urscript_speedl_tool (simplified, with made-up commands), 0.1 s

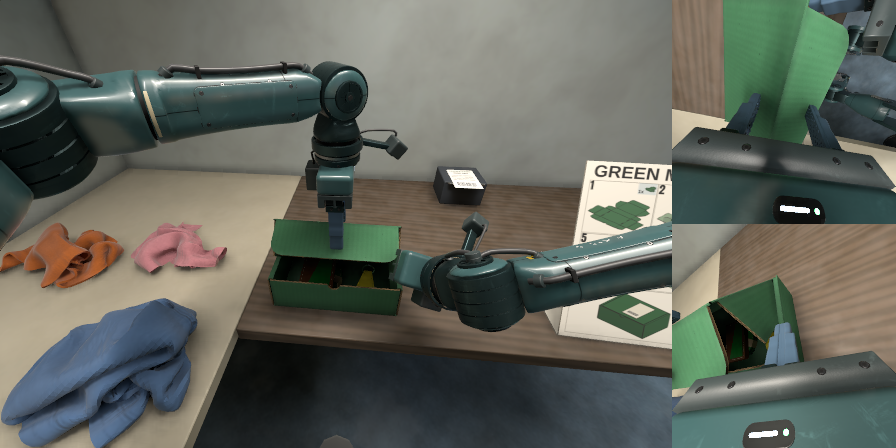R 127 356 359, -13 61 78, 95 31 -8, 0. L 4 281 378, 1 100 0, -8 0 -100, 64. Base. Head 0 36. Camera 453, 0 59 81, 100 0 0

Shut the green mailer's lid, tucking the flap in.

right: speedl(in_tool([-0.034, 0.018, 0.021, 0.00, 0.00, 0.00]), a=5)
right: rq_move(255)
left: speedl(in_tool([0.000, 0.000, 0.000, 0.00, 0.00, 0.00]), a=5)
left: rq_move(107)
set_base([0.000, 0.000, 0.00])
set_head([0.00, 0.00])
